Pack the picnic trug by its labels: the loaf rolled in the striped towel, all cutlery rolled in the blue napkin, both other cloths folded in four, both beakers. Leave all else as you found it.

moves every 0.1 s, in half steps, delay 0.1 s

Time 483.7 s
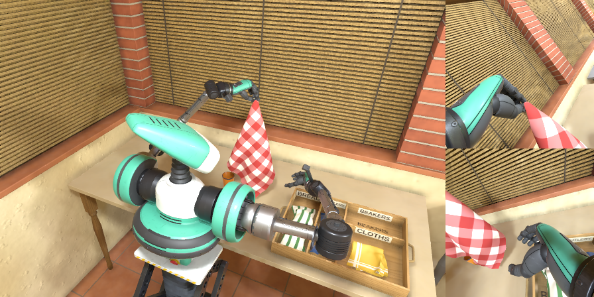C533 R579728526434558548559500581059t515510625i521584625m504584625r487585622l473587610e582682401 L539641565562573527432568471000t515464625i521450625m504453625r487453621l472451610e433682549

R499498506500492500500 L474484461500518498500
R501498506500492500500 L474484461501518496500
R499500506500492500500 L473486465501518496500
R499500506500494500500 L474488470500518498500
R499498506500494500500 L474490474500518498500
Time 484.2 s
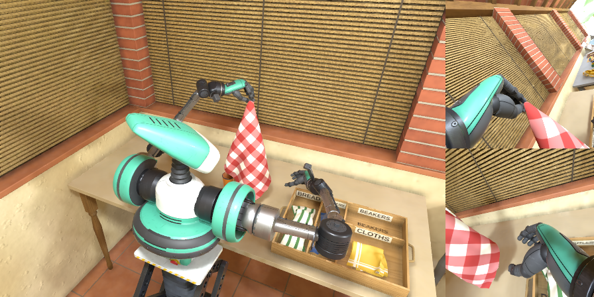C533 R578728527431557543553500585059t515510625i521584625m504584625r487585622l473587610e583685404 L531636554568571516431570484000t515464625i521450625m504453625r487453621l472451610e429685550

R501498504500492500500 L473490480500518498500
R499500506500492500500 L474494484500518498500
R499500506500492500500 L474494486498518498500
R499500506500494500500 L473498490498518498500
R499500506500494500500 L473498494498518498500
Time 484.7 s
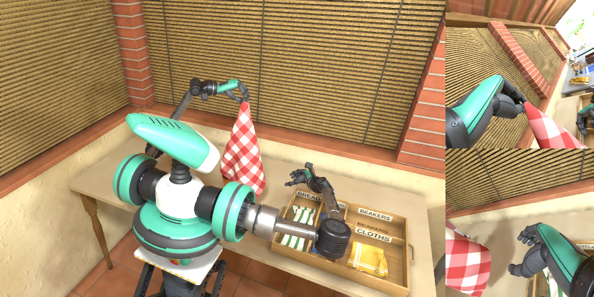C533 R578728529428557539548500588059t515510625i521584625m504584625r487585622l473587610e584688407 L526635549571570506430572494000t515464625i521450625m504453625r487453621l472451610e427687550

R499500506500492500500 L474500498498518498500
R499498504500492500500 L474500500498518500500
R499498506500494500500 L474500500498518500500
R501498506500494500500 L474500498500518498500e490508500
R499500506500492500500 L474502498500518498500
